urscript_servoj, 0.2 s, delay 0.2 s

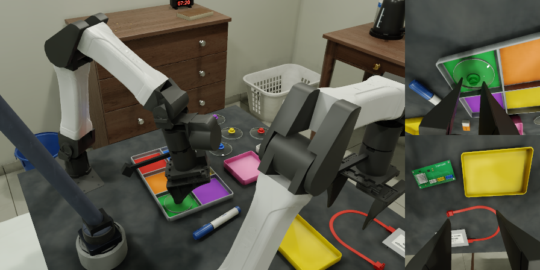R joints 1 27 72 84 92 0, 398 -297 898, -5 -3 -100, -2 100 -3, 75. L joints 62 10 114 45 95 24, 207 24 812, 18 -14 -97, 60 80 0, 32. Camera -140 -529 1415, 51 66 -55, 80 -60 1
servoj([0.0240, 0.4779, 1.2508, 1.4588, 1.6018, 0.0034]) # right
rq_move(0) # right
servoj([1.0743, 0.1679, 1.9882, 0.7795, 1.6624, 0.4164]) # left
rq_move(146) # left

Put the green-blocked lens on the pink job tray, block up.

servoj([1.0744, 0.1662, 1.9931, 0.7740, 1.6628, 0.4200]) # left
rq_move(247) # left
